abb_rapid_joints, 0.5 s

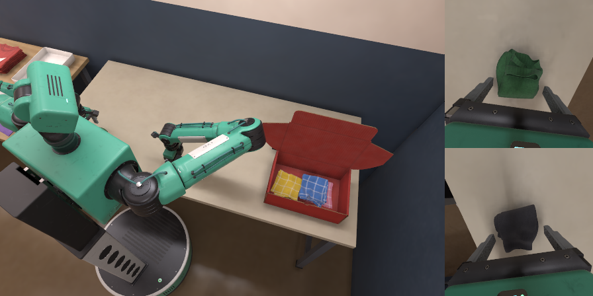R joints 90 25 -120 126 71 -66 1, 369 -74 877, -1 0 -100, 97 26 -1, 108. L joints 85 97 -123 139 60 -65 -26, 270 408 874, -1 -1 -100, -96 -26 1, 110. Torso joints 693. Base. Camera -82 -613 2019, 46 28 -84, 53 -85 1
T_ROB_R: MoveAbsJ [89.9,25.1,-120.5,126.5,70.9,-65.6,0.6], vmax, fine, tool0;
T_ROB_R: g_MoveTo 107.6;
T_ROB_L: MoveAbsJ [84.5,97.0,-122.9,139.4,60.2,-65.3,-26.0], vmax, fine, tool0;
T_ROB_L: g_MoveTo 110.0;
Set_torso [693.5];
Set_base [0.0,0.0,0.0];

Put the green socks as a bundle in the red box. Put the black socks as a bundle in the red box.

T_ROB_R: MoveAbsJ [86.4,23.4,-122.9,123.4,66.7,-63.5,1.5], vmax, fine, tool0;
T_ROB_L: MoveAbsJ [81.3,92.6,-126.3,136.3,55.1,-60.0,-21.8], vmax, fine, tool0;
Set_base [-0.1,-0.2,0.0];
